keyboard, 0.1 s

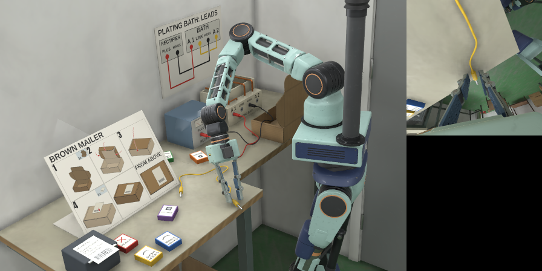R 28 963 1524, 17 90 -41, 91 1 41, 29. Base. Camera 993, -3 43 90, 100 8 0

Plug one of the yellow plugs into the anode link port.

> f2
